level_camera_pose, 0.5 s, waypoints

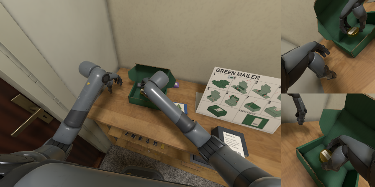R 24 522 461, -18 98 -1, -11 -1 99, 48, tips 17 14 123, 26 79 124, 6 78 124, -15 71 121. L -162 489 462, -1 100 -1, -50 -1 -87, 69, tips 16 -4 124, 27 -89 125, 6 -90 125, -16 -90 121. Base. Head 8 50. Camera 616, 0 77 64, 100 0 0
R506631365482598499489499599048t500500500i500500500m500500500r500500500 L460622366499600499450499413069t500500500i500500500m500500500r500500500 B500500500 E500500

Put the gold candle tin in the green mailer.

R505647367482598499489499599035t501513498i499492499m500495499 L460622365499600499450499413070 E501500
